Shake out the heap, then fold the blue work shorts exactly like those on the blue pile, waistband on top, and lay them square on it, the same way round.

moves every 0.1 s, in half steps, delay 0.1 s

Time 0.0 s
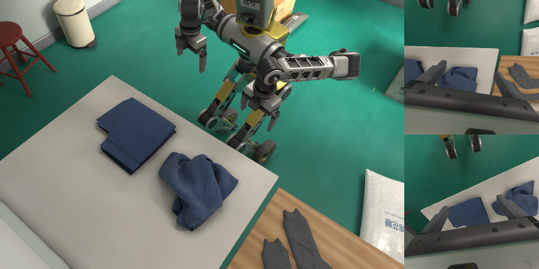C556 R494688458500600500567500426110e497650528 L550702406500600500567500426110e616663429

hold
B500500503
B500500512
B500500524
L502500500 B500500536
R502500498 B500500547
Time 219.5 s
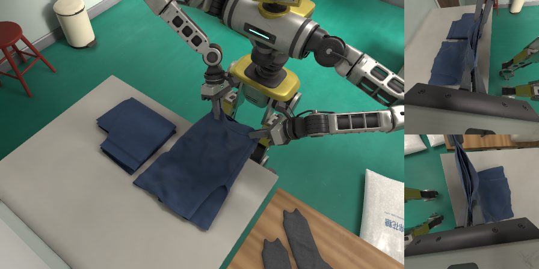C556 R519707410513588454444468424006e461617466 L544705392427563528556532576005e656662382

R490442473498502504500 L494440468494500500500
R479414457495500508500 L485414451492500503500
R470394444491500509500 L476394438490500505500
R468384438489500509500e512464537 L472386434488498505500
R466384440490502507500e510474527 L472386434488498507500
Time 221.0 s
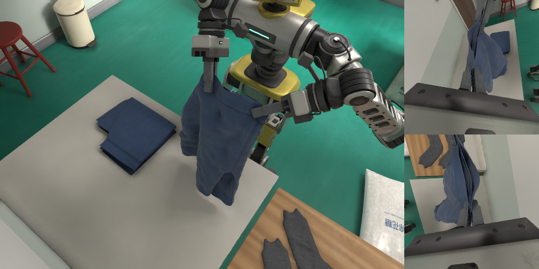C556 R508638378498576435451442434006e472599476 L533636360417555513549557566005e628657364

R400464371487500511500 L404464370485498509500
R415476392487500511500 L421478391487498509500
R437486422489500509500 L445488420488498507500
R448490435490500507500 L454494431490496507500
R448494433490502507500 L452496429490498505500
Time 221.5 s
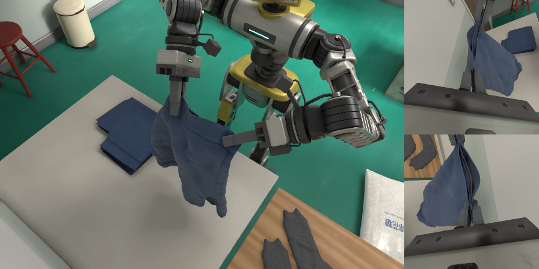C556 R487630350493569428456433440006e475608458 L513628333414549509545568559005e602650360

R446496432492502507500 L450498429492498505500
R448498435492500505500 L454498431492498505500
R455512445492500505500 L464514444492498505500
R465532460494502506500 L471534456
R485546483498502504500 L489550479
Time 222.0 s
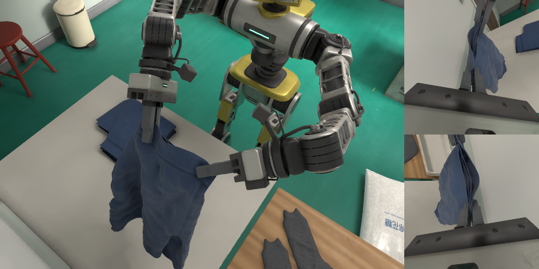C556 R474631333490563423459427445006e484619443 L500629315411545505541574554005e585640364

R503556508500502500500 L510558507
R514562525502500498500e450488537 L521564521500498498500
R518564529 L522564525502500498500
R516564529502500498500 L522566525504500498500
R516564529504500498500 L522566525504500496500
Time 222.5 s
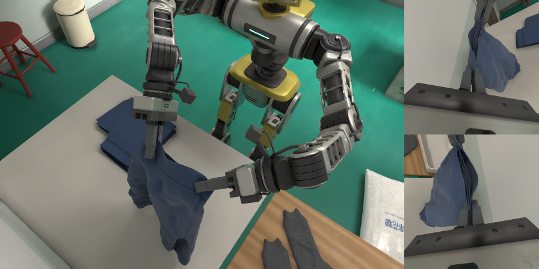C556 R476647334489563423459427445006e476621448 L501645316411546504541573555005e592655361

R522570535506502496500 L528572534504500496500
R540590561508502495500 L546592557506500494500
R559610584510500493500 L565610578510500493500
R566618594513500491500 L572618591513500491500
R579618613517500489500 L585618610515500487500
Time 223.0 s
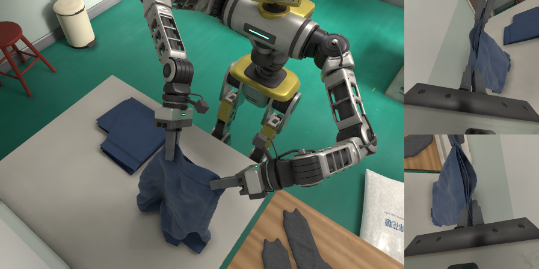C556 R485670348492568427456432441006e469618455 L511669330413549507544568559005e612672363

R597616639521500487500e499480518 L602614633519500485500
R605606649523502483500e499490508 L611604645523502483500
R601592645525502482500e496506498 L607590641525502482500
R592574632527500482500e496514494 L596572628525502480500
R583554620525500484500e501512492 L587552616525502480500
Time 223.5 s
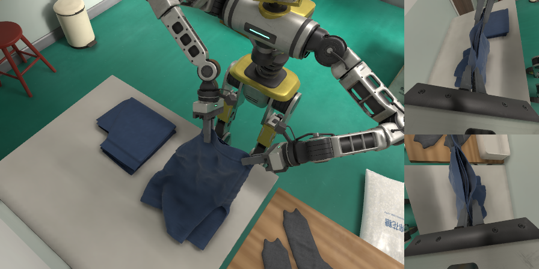C556 R512699382503581441448451430006e468616458 L537698364420558517551550570005e649671378

R566532594521500485500e503506492 L570530591521500483500
R544514565517500489500 L548512561515500487500
R524504538512500495500 L526504534509500491500
L511502515
L506500504502500498500
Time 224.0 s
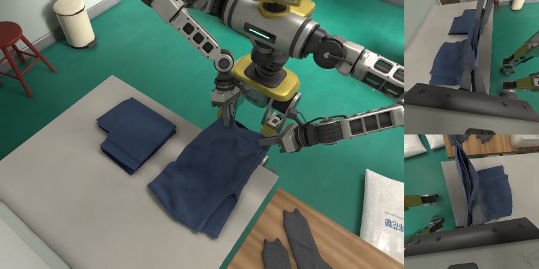C556 R527707404513588455443469424006e468617457 L552705385428564527556532576005e660653387

L504500500
R498500504
hold
hold
hold
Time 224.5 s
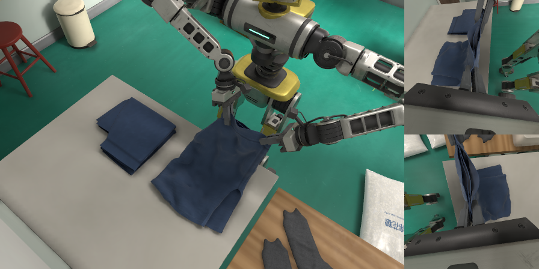C556 R527707404513589455443470423006e468617457 L553705386428564527556531577005e660652387

hold
hold
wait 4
R486470493498500502500 L491472491498502500500
R471438480494500504500 L477440479494502504500
R460410465490500505500 L464412466492500505500
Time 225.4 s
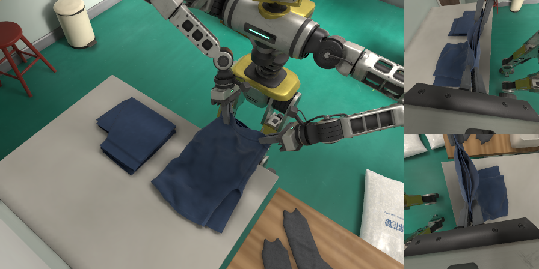C556 R525703402512588454444468424006e468616458 L551701384428563527557532576005e660653386

R453394455489502509500e496456558 L457394453490498505500
R449386451489502509500e497464554 L453386447490500507500e443562452
R449384451491500509500e491476546 L453386449490500507500
R449386455489500509500e494484534 L453390453488498507500
R455392459489500509500e496486528 L457394457488498507500
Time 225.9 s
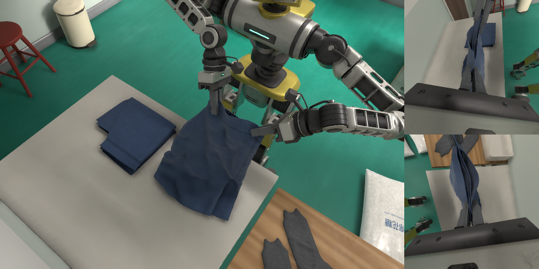C556 R513674390506583445446456428006e466606472 L538672372423560522554543572005e647667376

R462398467489500509500e501488522 L464400466488500507500
R467404476489500509500e505486520 L472406474488500507500
R475410484490500507500e507484520 L479410485490498507500
R480414493492500505500 L485416491492498505500
R486420499492500505500 L488424497492500505500
